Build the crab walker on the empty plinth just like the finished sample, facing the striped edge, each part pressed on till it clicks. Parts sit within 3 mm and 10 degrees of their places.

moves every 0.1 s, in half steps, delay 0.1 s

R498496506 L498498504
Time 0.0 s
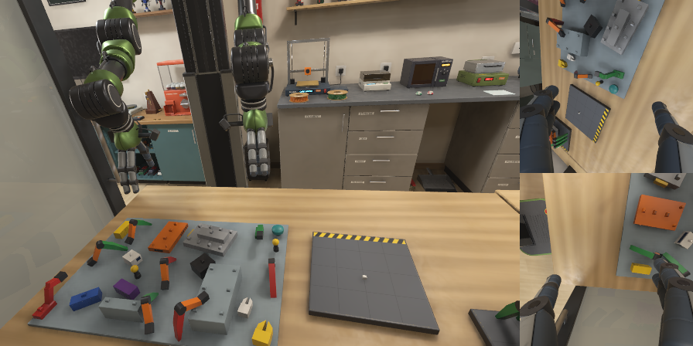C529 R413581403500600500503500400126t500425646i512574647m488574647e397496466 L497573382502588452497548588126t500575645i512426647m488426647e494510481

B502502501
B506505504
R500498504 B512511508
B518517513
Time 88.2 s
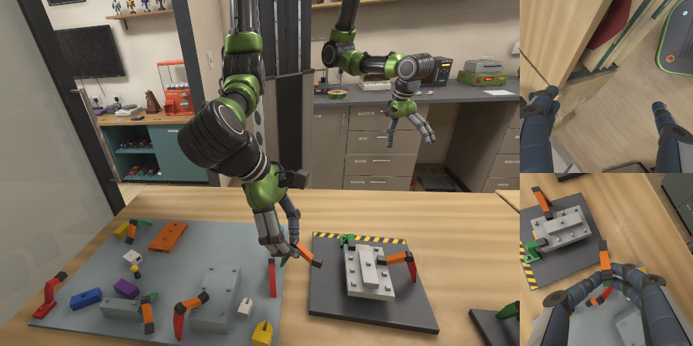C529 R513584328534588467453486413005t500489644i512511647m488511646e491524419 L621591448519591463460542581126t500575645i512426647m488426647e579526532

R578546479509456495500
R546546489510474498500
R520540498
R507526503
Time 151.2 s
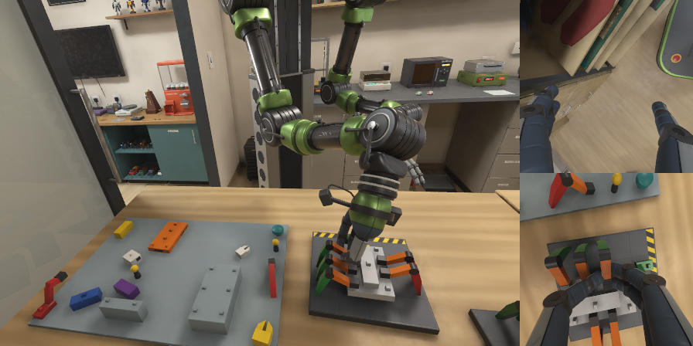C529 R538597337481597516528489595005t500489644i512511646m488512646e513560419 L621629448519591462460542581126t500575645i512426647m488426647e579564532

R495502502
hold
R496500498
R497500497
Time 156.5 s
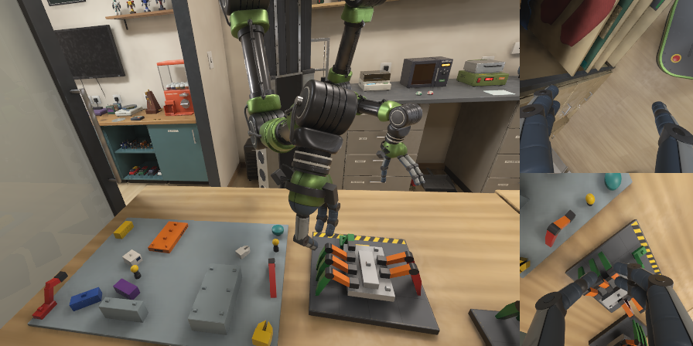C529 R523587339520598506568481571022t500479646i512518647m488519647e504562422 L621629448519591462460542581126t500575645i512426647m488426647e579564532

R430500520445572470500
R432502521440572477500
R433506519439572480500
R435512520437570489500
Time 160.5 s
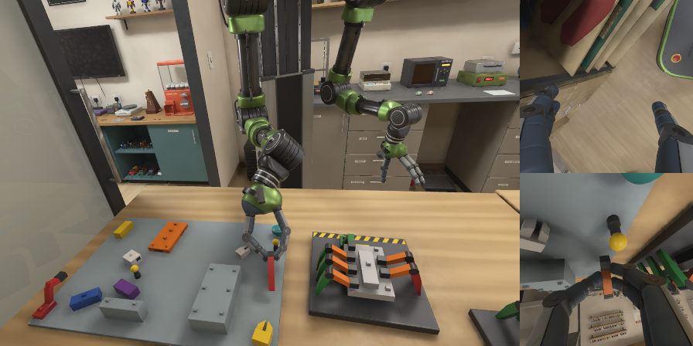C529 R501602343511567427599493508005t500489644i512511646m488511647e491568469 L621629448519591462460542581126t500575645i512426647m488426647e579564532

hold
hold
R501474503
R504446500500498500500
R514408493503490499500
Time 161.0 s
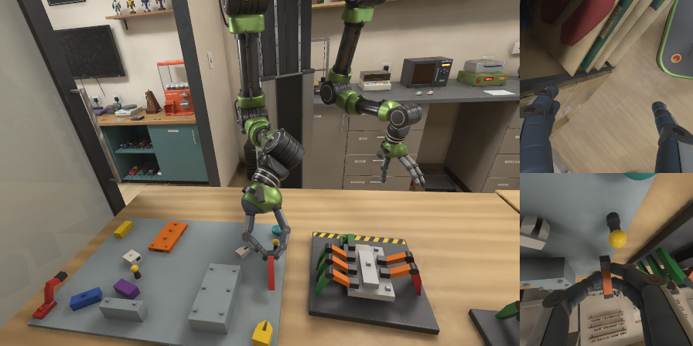C529 R501601343511567427599493508005t500489644i512511646m488511647e491568469 L621629448519591462460542581126t500575645i512426647m488426647e579564532

R530384487507478499500
R552386474513460499500
R572406463519444502500
R589434455520434504500
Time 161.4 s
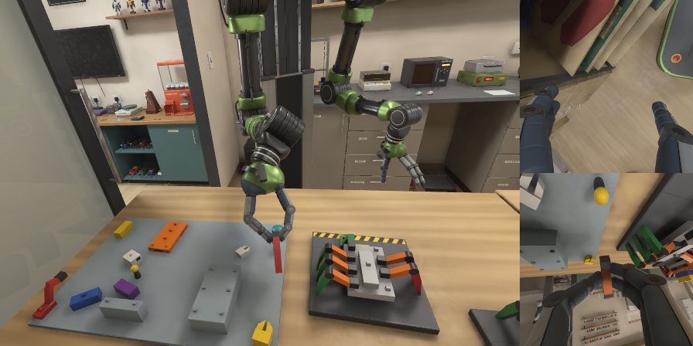C529 R505586341518569430598492517005t500489644i512511646m488511647e492568464 L621629448519591462460542581126t500575645i512426647m488426647e579564532

R597456452522428505500
R599474451523424508500t500529482m500472484
R602484450522424509500
R602492450521422511500
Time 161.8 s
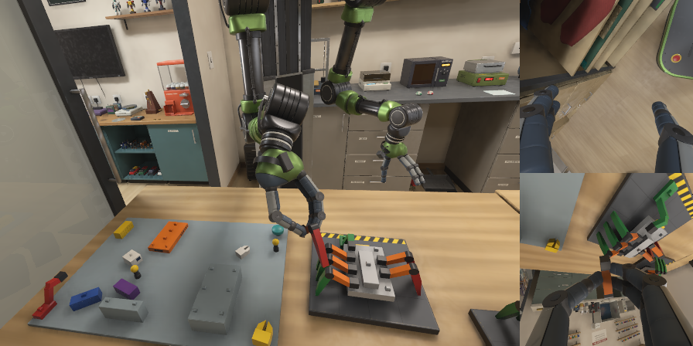C529 R520578334538578450586490550005t500489644i512511646m488511646e496569448 L621629448519591462460542581126t500575645i512426647m488426647e579564532

R604496449519424512500
R604500449517424516500
R604506449516424518500
R604524451514426519500
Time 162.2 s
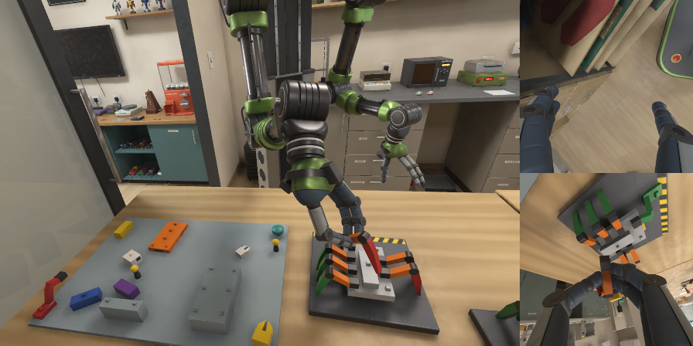C529 R536578326548585477559488580005t500489644i512511646m488511646e501565429 L621629448519591463460542581126t500575645i512426647m488426647e579564532

R598542455512430518500
R575562467507446514500
R548574479505464509500
R524570491
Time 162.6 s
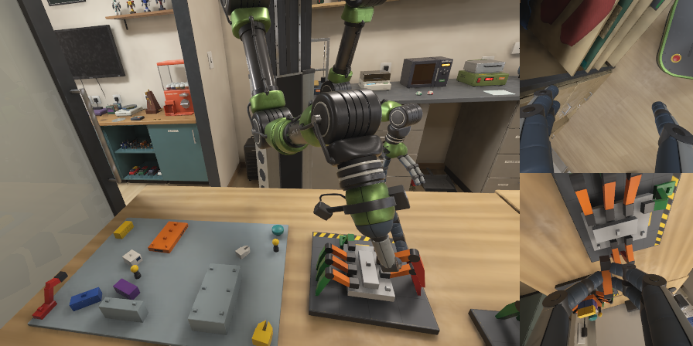C529 R551583319543590502527485595005t500489644i512511646m488511646e507558413 L621629448519591463460542581126t500575645i512426647m488426647e579564532

R510554498
R502536501
hold
R498510504
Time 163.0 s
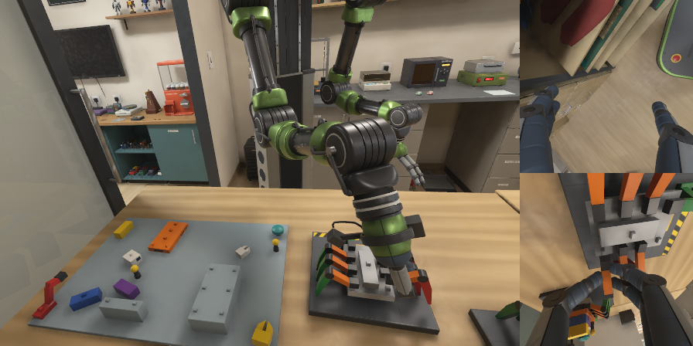C529 R554593318541591506519485597005t500489644i512511646m488511646e509557412 L621629448519591462460542581126t500575645i512426647m488426647e579564532

R499504502
hold
hold
hold
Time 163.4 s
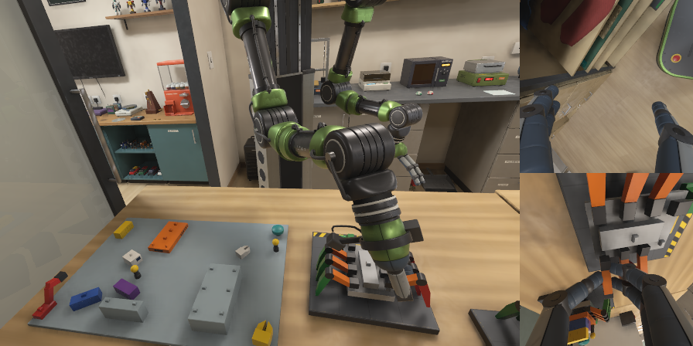C529 R554594318541591506519485597005t500489644i512511646m488511646e508557412 L621629448519591463460542581126t500575645i512426647m488426647e579564532

Rt500529483i500472484m500471483
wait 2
R497500503
R494502504499500502500
R494504504
R498504504
R503506503
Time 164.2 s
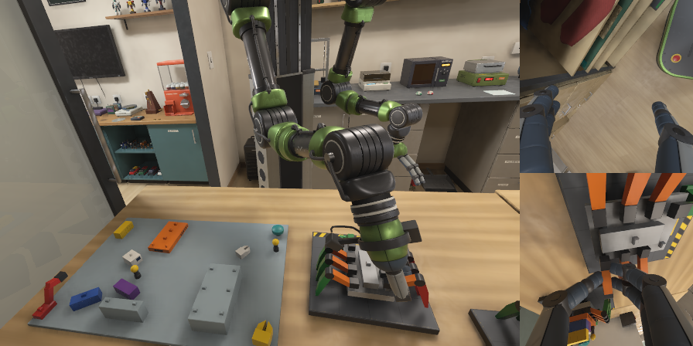C529 R554595318541591506520485597005t500489644i512511646m488511646e508558413 L621629448519591462460542581126t500575645i512426647m488426647e579564532

R506508502
R504508502
R500508500
R499504502
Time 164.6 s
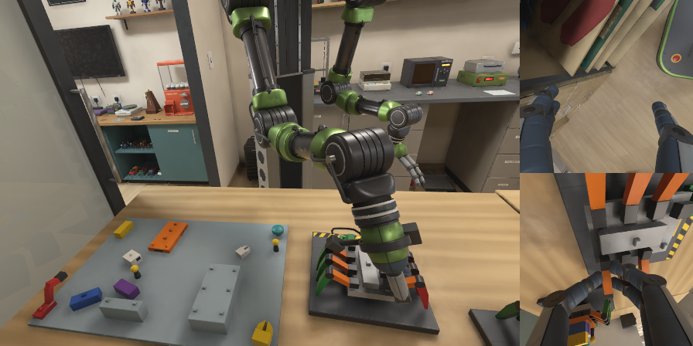C529 R554596318540591506520485597005t500489644i512511646m488511646e508558413 L621629448519591463460542581126t500575645i512426647m488426647e579564532

hold
hold
hold
Rt500515493i500485493m500484493
Rt500501500i500499500m500499500
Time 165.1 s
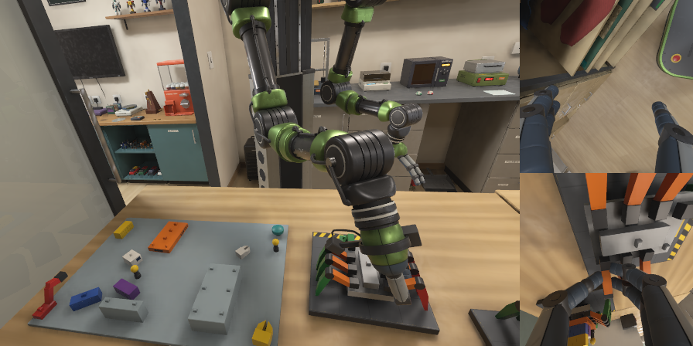C529 R554597318540591506520485597005t500488644i512511646m488511646e508558413 L621629448519591462460542581126t500575645i512426647m488426647e579564532

R499496502t500499500i500501500m500501500
Rt500498500i500503500m500503500
Rt500498499i500503499m500503499
R499494502
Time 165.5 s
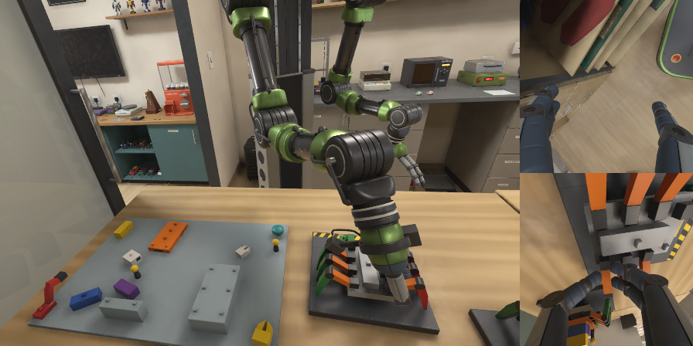C529 R554597318540591506520485597011t500485645i512514647m488513647e508558413 L621629448519591462460542581126t500575645i512426647m488426647e579564532

R497490501503496499500
R495484502505494498500i500502500m500503500
R491480501510490498500t500499501i500502501
R488480502514486497500t500500502i500498501m500497501
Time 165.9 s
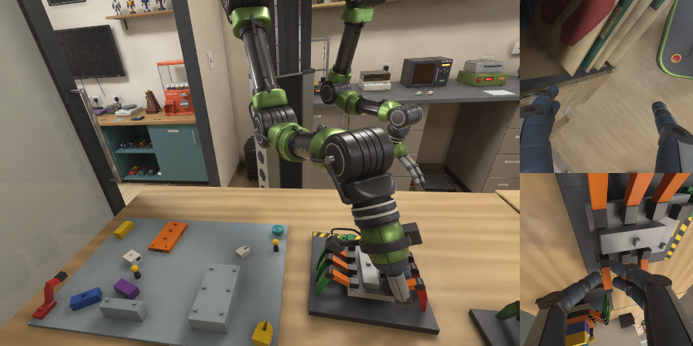C529 R554595318541591508518484597014t500484644i512516646m488516646e508557412 L621629448519591462460542581126t500575645i512426647m488426647e579564532

R488486502514486497500t500502501i500497500m500496500
R490492502513488499500t500503501i500495500m500495500
R495498502509492499500t500505500i500495500m500495500
R497504503t500501500i500500501m500499500
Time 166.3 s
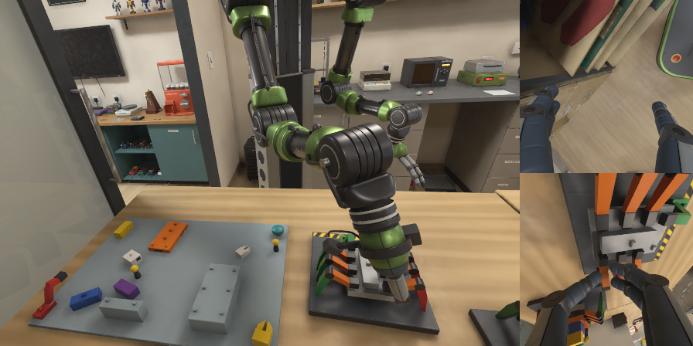C529 R552594318541590518511476597010t500486645i512513646m488512647e508555408 L621629448519591463460542581126t500575645i512426647m488426647e579564532

R499508502t500508497i500494498m500493498
R499514502t500502500i500498500m500499500
R501518503t500507497i500493497m500494497
R503520503t500512494i500489495m500490495
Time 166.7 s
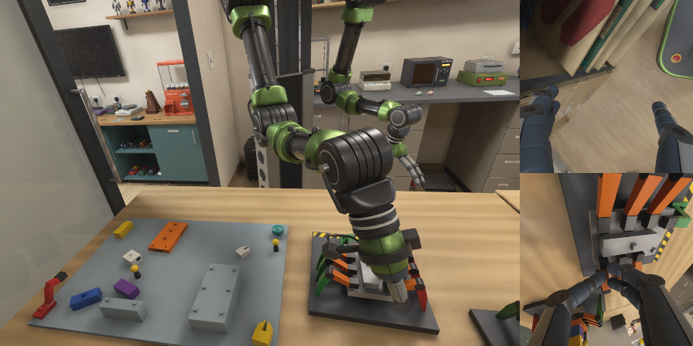C529 R552595318541589519509475596000t500491644i512509646m488508646e508554407 L621629448519591462460542581126t500575645i512426647m488426647e579564532

R503524503t500498502i500500501m500501501
R505528504t500496502i500501501m500502501
R505530504t500501500i500498500m500498499
Rt500506497i500494498m500493497
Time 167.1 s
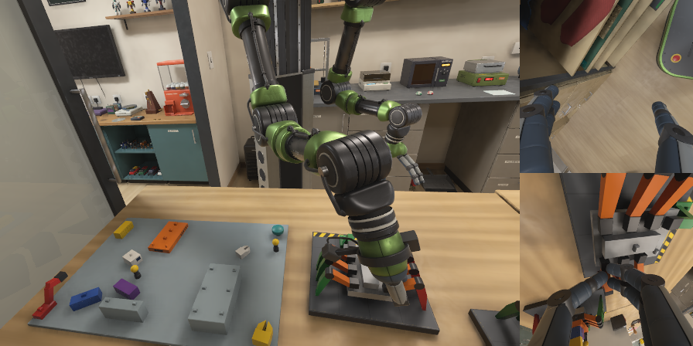C529 R552596318541589518510476597000t500494643i512509645m488508646e508554407 L621629449519591462460542581126t500575645i512426647m488426647e579564532

Ri500493498
Rt500508496i500491497m500491496
Rt500510495i500490497m500489496
Rt500511494i500489496
Rt500513494i500487496m500487495
Rt500513493
Rt500514493i500486495m500486494
R502514505i500487495
R500502504t500513493m500487494
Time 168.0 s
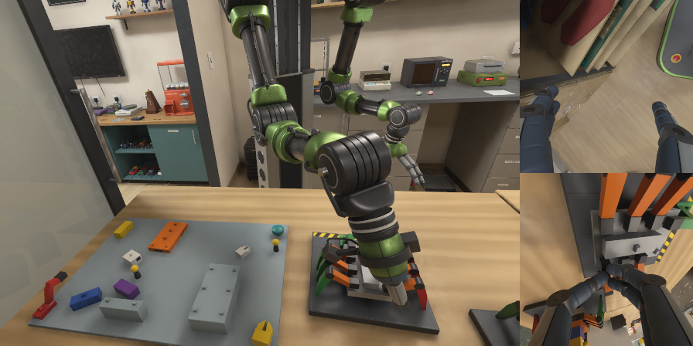C529 R552596318541589519509476597000t500494643i512509645m488508645e508554406 L621629449519591462460542581126t500575645i512426647m488426647e579564532

R500490504t500509496i500490497m500490496
R493474506500502500500t500498500i500500501m500500499
R464452508499510502500t500488502i500509501m500510501
R425432512498522504500t500486502i500511501m500512501
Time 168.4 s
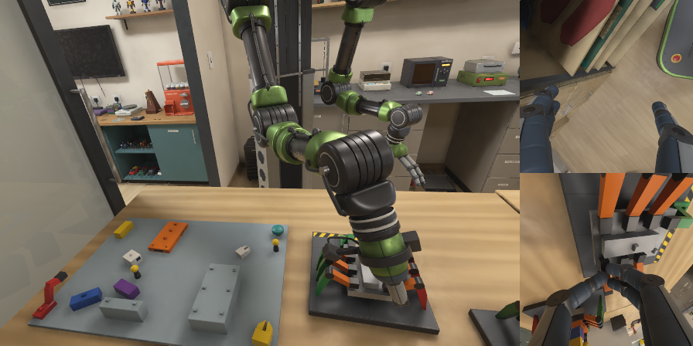C529 R552595318541589519510475596000t500493643i512508645m488508645e508555407 L621629448519591463459542581126t500575645i512426647m488426647e579564532

R382440517499532508500i500510501m500510502
R355458519500540511500t500495501i500505501
R338476518499546513500
R334486516501548513500
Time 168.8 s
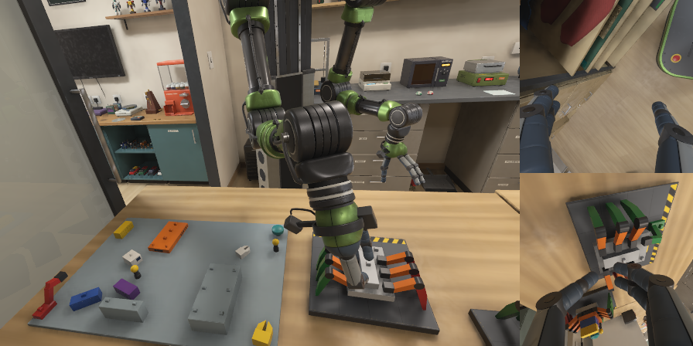C529 R534586320540591511527477593022t500480645i512519646m488519647e503557410 L621629448519591462460542581126t500575645i512426647m488426647e579564532

R332492517501548513500
R331494519503548512500
R329496518503548512500
R329498518505548513500
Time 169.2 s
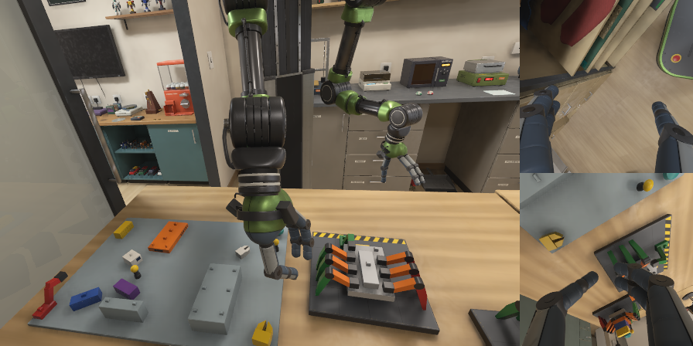C529 R508585322536593502552479583022t500480645i512519647m488519647e496560416 L621629448519591462460542581126t500575645i512426647m488426647e579564532

R329500518505548513500
R331500519505550513500
R331498519505550513500
R332498517508548512500
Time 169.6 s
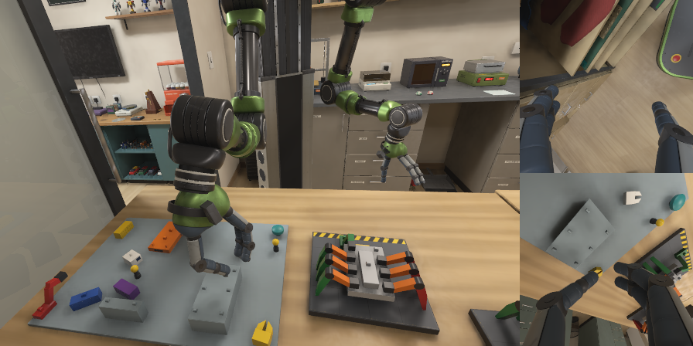C529 R481585325529595496573481566022t500480645i512519647m488519647e490561418 L621629448519591462460542581126t500575645i512426647m488426647e579564532

R332498517508548512500
R332498517508548512500
R332498517509548510500
R332500517509548510500
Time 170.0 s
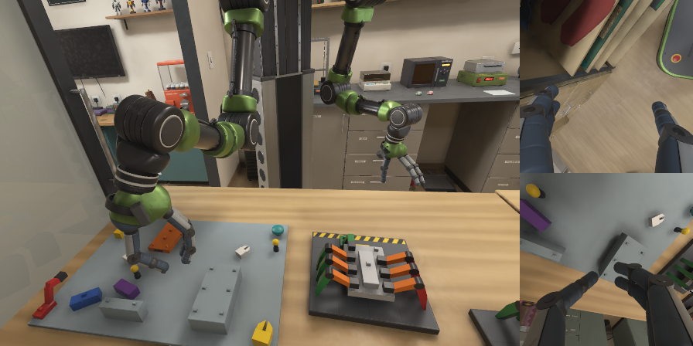C529 R455585327522597493588483543022t500480645i512519647m488519647e483560416 L621629448519591462460542581126t500575645i512426647m488426647e579564532

R330498517509548508500
R332500517511548509500
R332498517511548509500
R332500517511550509500
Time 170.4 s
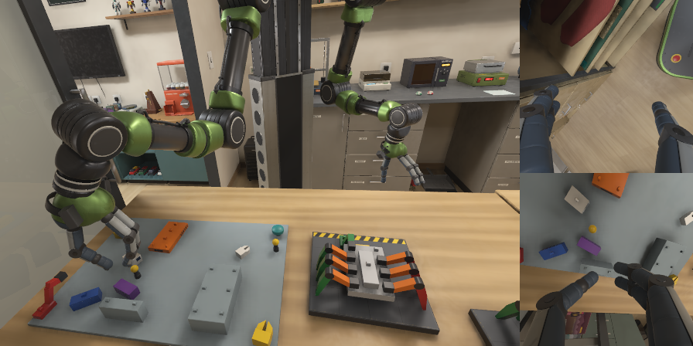C529 R428585329517598494597485518022t500480645i512519647m488519647e473555411 L621629448519591462460542581126t500575645i512426647m488426647e579564532

R332500517512550507500
R336504517510548507500
R360510517508540506500
R392520513507530505500
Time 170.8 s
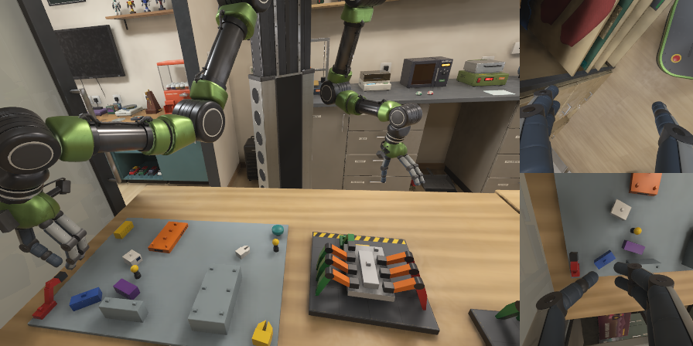C529 R401586332512599496599487491022t500480645i512519647m488519647e461546404 L621629448519591462460542581126t500575645i512426647m488426647e579564532

R435526509505518504500
R467528506
R490524504
hold
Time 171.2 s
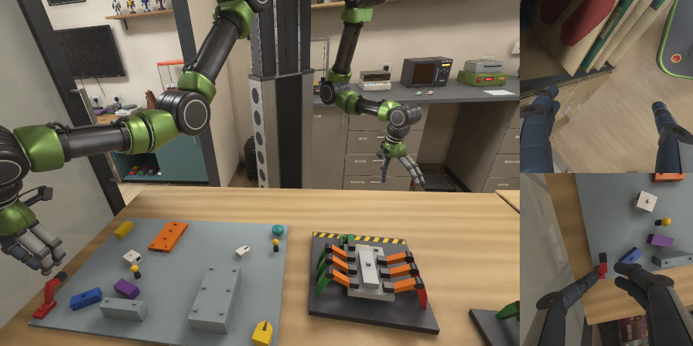C529 R390590333511599498597489481022t500480645i512519647m488519647e453539400 L621629448519591463460542581126t500575645i512426647m488426647e579564532

R501508503
R501502503500500500500
hold
hold
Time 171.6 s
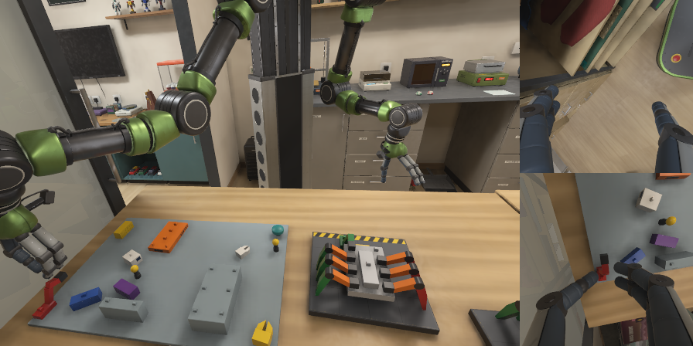C529 R390592333510599498597490480022t500480645i512519647m488519647e453539400 L621629448519591463460542581126t500575645i512426647m488426647e579564532

R501498503
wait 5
R503498503
hold
hold
hold
R503510503
R503526503
R503538503500502500500
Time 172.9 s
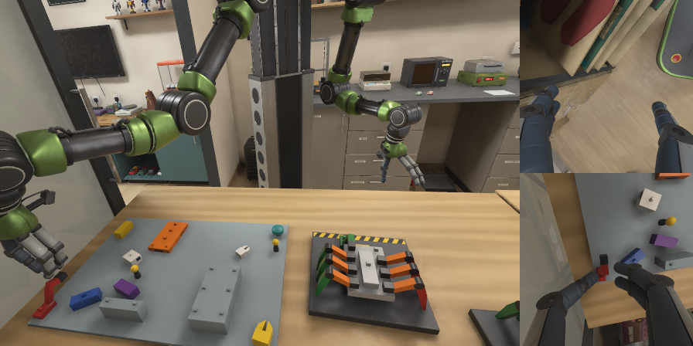C529 R390592333510599498597490480022t500480645i512519647m488519647e453540400 L621629448519591463460542581126t500575645i512426647m488426647e579564532

R503542503
R501534503
R501526503t500504500i500496500m500495500
R501516503t500505500i500495500
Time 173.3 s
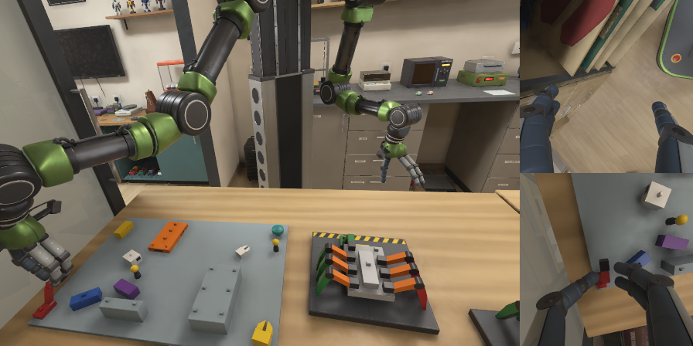C529 R391599333510599498597489479022t500480645i512519647m488519647e454540400 L621629448519591463460542581126t500575645i512426647m488426647e579564532

Ri500495500m500494500
Rt500505500i500495500m500494500
Rt500505500i500495500m500494500
Rt500500501i500494500m500494500
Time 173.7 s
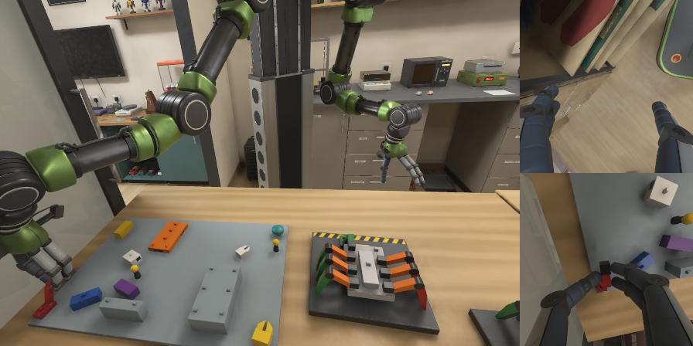C529 R391601333510599498597489479012t500485645i512514647m488513647e454540400 L621629448519591463460542581126t500575645i512426647m488426647e579564532

Rt500507497i500494497m500494497
Rt500520489i500484492m500485492
Rt500532480i500476487m500477487
Rt500533478i500474486m500474486
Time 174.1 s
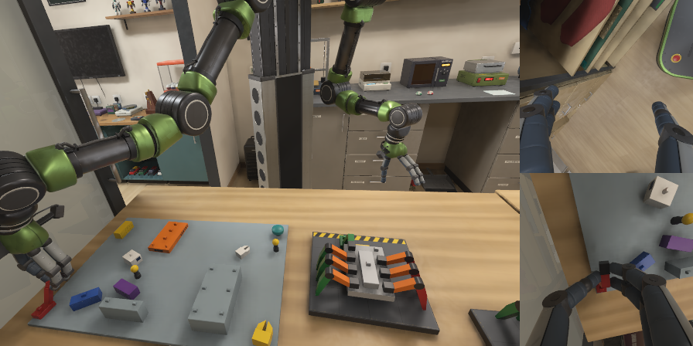C529 R391601333510599498597490479008t500486645i512512646m488510647e454540400 L621629448519591463460542581126t500575645i512426647m488426647e579564532

Rt500532480m500474486
Ri500473485m500473485
Rt500530481
hold
hold
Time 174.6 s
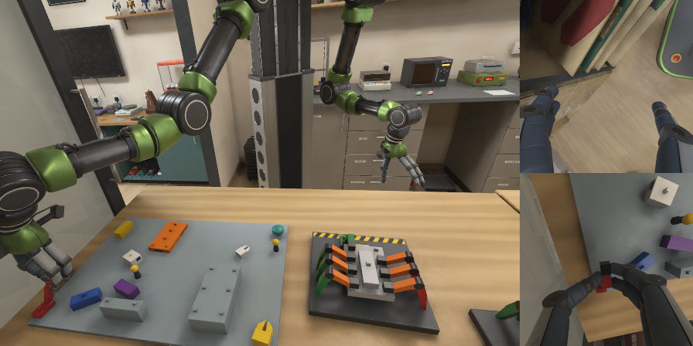C529 R391601333510599498597490479006t500488644i512512646m488510646e454540400 L621629448519591463460542581126t500575645i512426647m488426647e579564532

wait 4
R501492503
R501484503
R501472503
R500462504
R501468503
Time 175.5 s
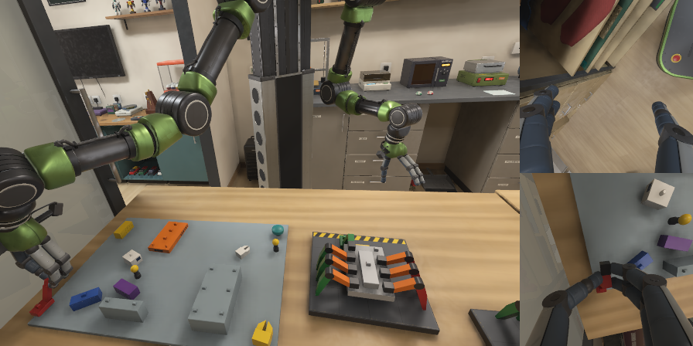C529 R391599333510599498597490479006t500488644i512512646m488510646e454540400 L621629448519591463460542581126t500575645i512426647m488426647e579564532

hold
R501490503
hold
hold
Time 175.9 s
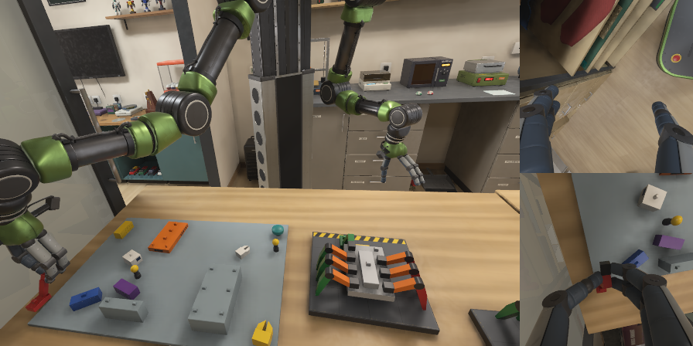C529 R391596333510599498597490479006t500488644i512512646m488510646e454540400 L621629448519591463460542581126t500575645i512426647m488426647e579564532

hold
R503470503
R509442504497504501500
R536414507489518506500
R567404511477534512500
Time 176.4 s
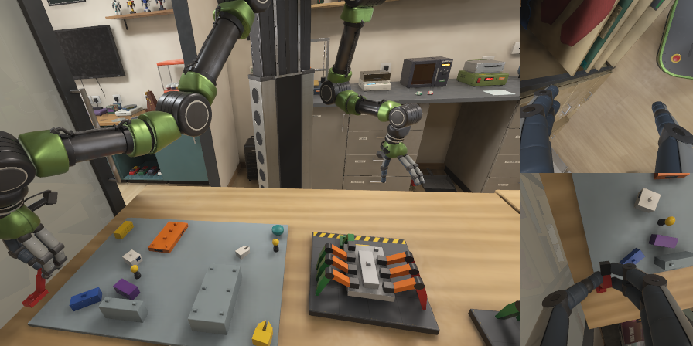C529 R391591333510599497597490478006t500488644i512512646m488510646e454540400 L621629448519591463460542581126t500575645i512426647m488426647e579564532

R590416514462546518500
R601434517447552523500
R607456520436554523500
R609468520429554518500
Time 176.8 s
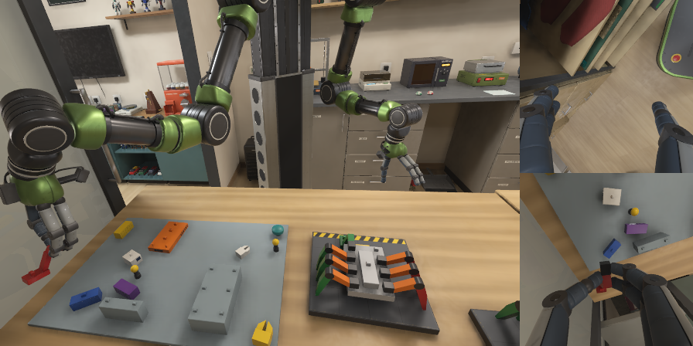C529 R404578334496597475590493458006t500488644i512512646m488510646e463550407 L621629448519591463460542581126t500575645i512426647m488426647e579564532

R613476520428554506500
R618480520428552495500
R622484519431552484500
R627488519434550472500
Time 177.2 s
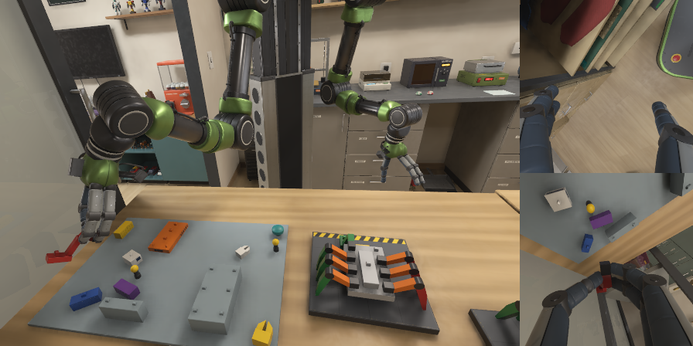C529 R421574336480580444576476439006t500488644i512512646m488510646e478562424 L621629448519591463460542581126t500575645i512426647m488426647e579564532

R629490518441548460500t500530482i500472484
R632494517447546451500
R633494515455544442500
R634496516462542436500
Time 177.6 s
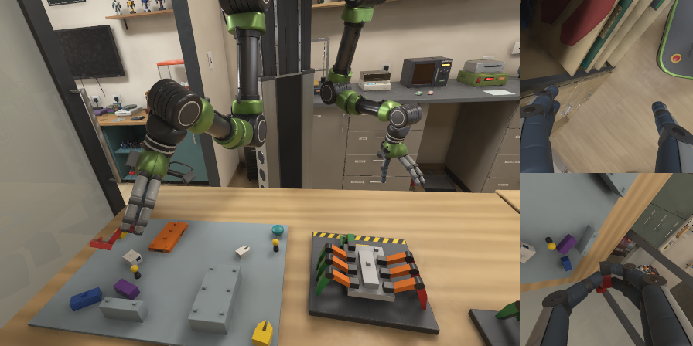C529 R442573337477563426550443435006t500488644i512512646m488510646e488567438 L621629448519591463460542581126t500575645i512426647m488426647e579564532

R633498513469542430500
R633498513475540426500
R633500513480538424500
R633500513484538421500
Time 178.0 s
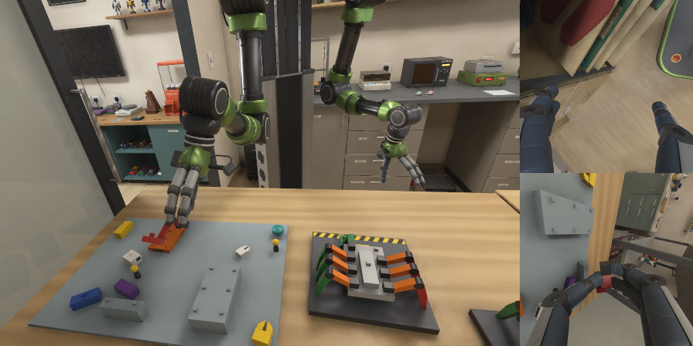C529 R463572339481557420510420441006t500488644i512512646m488510646e492568446 L621629448519591463460542581126t500575645i512426647m488426647e579564532

R633500513488538421500
R633500513491538420500
R633500513495536420500
R632500511500536419500
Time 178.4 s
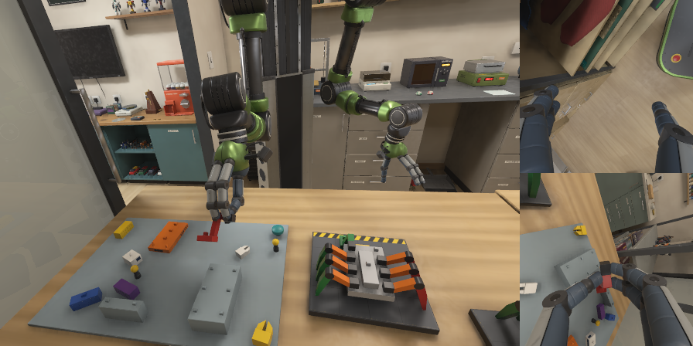C529 R484572341487557419464421450006t500488644i512512646m488510646e494569451 L621629448519591463460542581126t500575645i512426647m488426647e579564532

R632500511508538421500
R632500511515540424500
R631502510526542429500
R631504508535544432500
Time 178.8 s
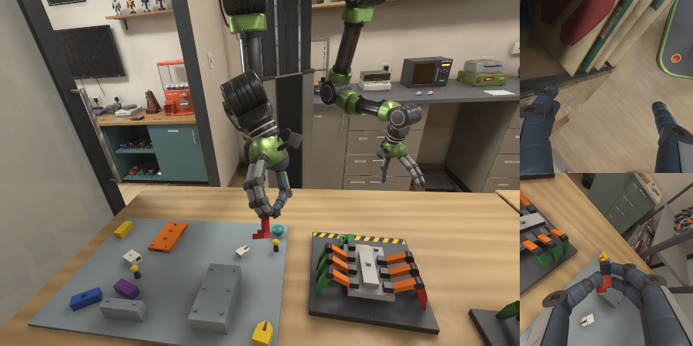C529 R504573342495564423426446460006t500488644i512512646m488510646e494569454 L621629448519591463460542581126t500575645i512426647m488426647e579564532

R628504507545546441500
R627506504554548449500
R625510503560550461500t500529483m500472484
R622514504565552471500
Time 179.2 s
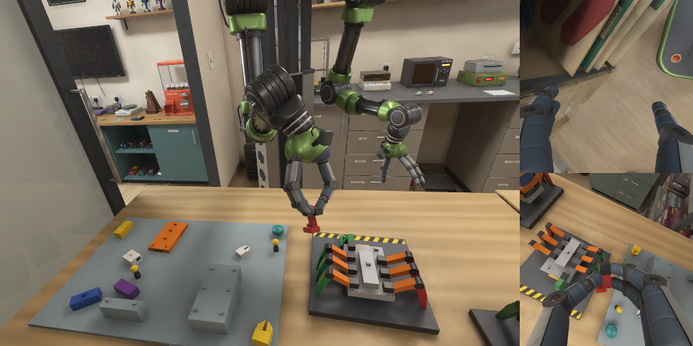C529 R524574343500581441406481473006t500488644i512512646m488510646e495569447 L621629448519591462460542581126t500575645i512426647m488426647e579564532

R618520505568554483500
R611526504571554496500
R607540504569554507500
R600556506564552514500
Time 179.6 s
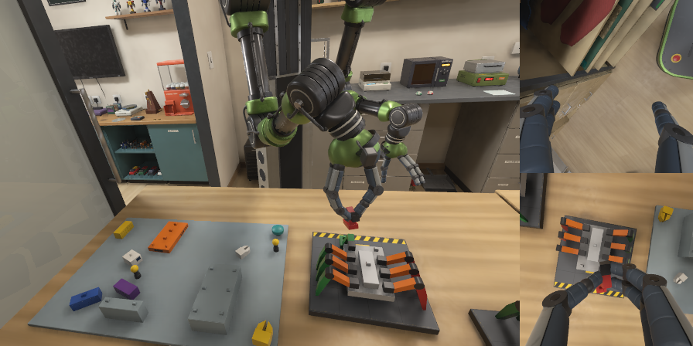C529 R542578344495597476400494498006t500488644i512512646m488510646e502566431 L621629448519591463460542581126t500575645i512426647m488426647e579564532

R578572505547542513500
R552578505527528509500
R526570505512516503500
R509554504
